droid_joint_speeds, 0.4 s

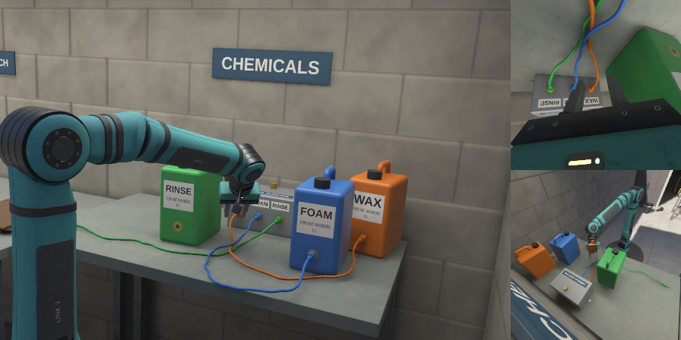R joints -1 -5 110 35 54 -65, 687 119 115, 40 48 -78, -77 63 -1, 40. Camera -329 -780 520, 76 62 -20, 64 -77 6

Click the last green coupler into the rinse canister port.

[-0.01, -0.27, 0.21, -0.07, 0.46, -0.41, 0.64]
